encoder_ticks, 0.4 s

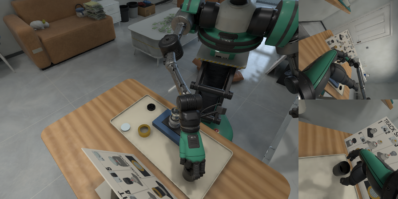R joints 87 3 -72 41 65 -54 7, 712 24 100, -1 1 -100, 87 50 0, 70, tips 15 4 125, 24 89 125, 6 89 125, -10 40 67, -21 39 60. L joints 15 32 24 118 97 -64 70, 495 239 334, 12 -98 17, -95 -6 32, 96, tips 15 12 123, 21 -106 124, 4 -106 125, -13 -107 122, -28 -104 102. Torso joints 205. Base. Camera 991 11 667, -62 -33 -71, -44 90 -3
3034,2087,1229,2514,2788,1431,2125,70,15,4,125,24,89,125,6,89,125,-10,40,67,-21,39,60,2218,2416,2316,3395,3153,1315,2846,96,15,12,123,21,-106,124,4,-106,125,-13,-107,122,-28,-104,102,205,0,0,2048

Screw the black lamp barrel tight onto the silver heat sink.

3031,2057,1235,2453,2796,1452,2092,70,15,4,125,24,89,125,6,89,125,-10,40,66,-21,39,60,2219,2415,2316,3394,3154,1314,2846,96,15,12,123,21,-106,124,4,-106,125,-13,-107,122,-28,-104,102,205,0,0,2048
